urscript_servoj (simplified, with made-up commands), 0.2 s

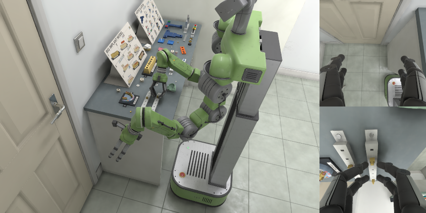R joints -5 -30 64 86 151 150 -41, 403 -42 50, 0 50 -87, -100 0 0, 18, tips 19 -17 147, 18 17 147, -18 17 147, -18 -16 146. L joints 47 -11 73 77 128 165 163, 443 459 180, 46 0 -89, 0 -100 0, 126, tips 18 74 147, 18 -74 147, -18 -74 147, -18 74 147. Torso joints 620. Base. Camera 134 1037 1085, 16 -68 -71, -97 -26 3
right: servoj([-0.0886, -0.5202, 1.1232, 1.5060, 2.6348, 2.6234, -0.7230])
right: rq_move(219)
right: set_thumb([0.019, -0.017, 0.147])
right: set_index([0.018, 0.017, 0.147])
right: set_middle([-0.018, 0.017, 0.147])
right: set_ring([-0.018, -0.016, 0.146])
left: servoj([0.8168, -0.1878, 1.2745, 1.3521, 2.2253, 2.8761, 2.8376])
left: rq_move(0)
left: set_thumb([0.018, 0.074, 0.147])
left: set_index([0.018, -0.074, 0.147])
left: set_middle([-0.018, -0.074, 0.147])
left: set_ring([-0.018, 0.074, 0.147])
set_torso([0.620])
set_base([0.000, 0.000, 0.0000])

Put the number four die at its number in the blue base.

right: servoj([-0.0896, -0.5104, 1.0873, 1.5161, 2.6591, 2.5874, -0.7013])
right: rq_move(218)
right: set_index([0.018, 0.017, 0.146])
right: set_middle([-0.018, 0.016, 0.147])
right: set_ring([-0.018, -0.017, 0.146])
